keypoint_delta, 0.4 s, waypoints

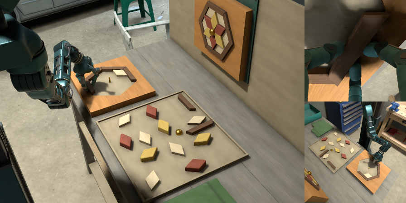R -381 1047 1476, 2 100 2, -90 3 -44, 29, tips 0 -26 153, 18 10 152, -19 11 152. Base. Camera 1098, -4 62 78, 100 6 0

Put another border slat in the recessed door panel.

R500500500505500502495500497t500497500i503502500m497502500 B500500500
